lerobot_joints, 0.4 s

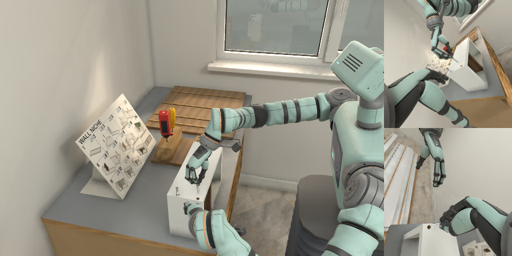R joints 87 9 -45 77 83 -98 55, 510 159 256, -1 0 -100, 67 75 0, 0, tips 13 33 104, 20 43 105, 6 47 105. L joints 29 53 14 106 122 -105 4, 480 316 234, 15 -21 -97, -55 79 -26, 81, tips 12 10 103, 20 -89 104, 5 -90 106. Torso joints 242. Base. Camera 330 887 912, 22 -82 -52, -97 -25 -2
{"right_j1.pos": 87.4, "right_j2.pos": 9.3, "right_j3.pos": -44.7, "right_j4.pos": 76.6, "right_j5.pos": 83.4, "right_j6.pos": -97.7, "right_j7.pos": 55.2, "right_grip.pos": 0, "right_thumb_x.pos": 12.8, "right_thumb_y.pos": 32.9, "right_thumb_z.pos": 103.7, "right_index_x.pos": 19.8, "right_index_y.pos": 42.5, "right_index_z.pos": 104.9, "right_middle_x.pos": 5.7, "right_middle_y.pos": 47.1, "right_middle_z.pos": 105.2, "left_j1.pos": 29.3, "left_j2.pos": 52.7, "left_j3.pos": 13.7, "left_j4.pos": 105.9, "left_j5.pos": 122.0, "left_j6.pos": -104.7, "left_j7.pos": 3.8, "left_grip.pos": 100, "left_thumb_x.pos": 12.4, "left_thumb_y.pos": 10.1, "left_thumb_z.pos": 103.3, "left_index_x.pos": 20.1, "left_index_y.pos": -89.0, "left_index_z.pos": 104.0, "left_middle_x.pos": 5.3, "left_middle_y.pos": -89.5, "left_middle_z.pos": 105.7, "t1.pos": 242.1, "forward.pos": 0.0, "left.pos": 0.0, "turn_left.pos": 0.0}

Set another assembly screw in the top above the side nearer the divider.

{"right_j1.pos": 86.3, "right_j2.pos": 8.7, "right_j3.pos": -45.2, "right_j4.pos": 76.5, "right_j5.pos": 82.0, "right_j6.pos": -96.0, "right_j7.pos": 53.0, "right_grip.pos": 0, "right_thumb_x.pos": 13.8, "right_thumb_y.pos": 33.5, "right_thumb_z.pos": 104.1, "right_index_x.pos": 19.9, "right_index_y.pos": 43.0, "right_index_z.pos": 104.5, "right_middle_x.pos": 5.7, "right_middle_y.pos": 45.8, "right_middle_z.pos": 104.7, "left_j1.pos": 29.2, "left_j2.pos": 52.7, "left_j3.pos": 13.7, "left_j4.pos": 105.9, "left_j5.pos": 122.0, "left_j6.pos": -104.7, "left_j7.pos": 3.8, "left_grip.pos": 100, "left_thumb_x.pos": 12.4, "left_thumb_y.pos": 10.4, "left_thumb_z.pos": 103.5, "left_index_x.pos": 20.2, "left_index_y.pos": -89.1, "left_index_z.pos": 104.0, "left_middle_x.pos": 4.8, "left_middle_y.pos": -88.9, "left_middle_z.pos": 105.3, "t1.pos": 242.1, "forward.pos": 0.1, "left.pos": 0.0, "turn_left.pos": 0.0}
